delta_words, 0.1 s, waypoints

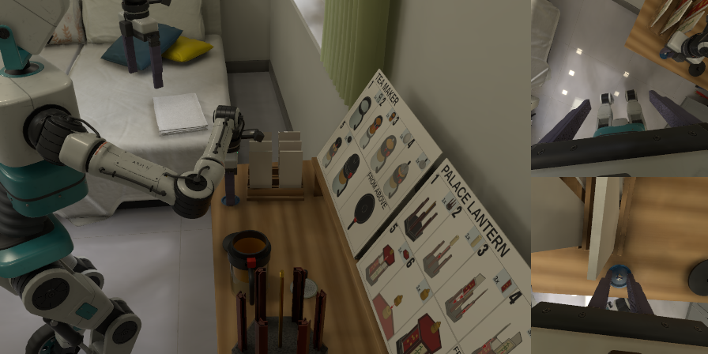R -100 906 1239, 0 100 0, 4 0 -100, 32. L -333 585 1368, 0 100 0, 65 0 -76, 128. Base. Camera 926, 0 56 83, 100 0 0

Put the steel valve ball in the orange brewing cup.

R up 1 tipaway 0 close 32 L right 0 B500500500
